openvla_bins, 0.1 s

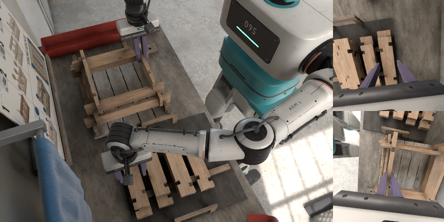R -91 -195 977, 0 54 84, -93 31 -20, 11. L -109 203 853, 0 55 84, -94 28 -19, 62. Base. Camera 1709, 1 -54 -84

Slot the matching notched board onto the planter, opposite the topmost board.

128 130 131 128 128 128 1 129 130 131 128 128 128 124 128 128 128
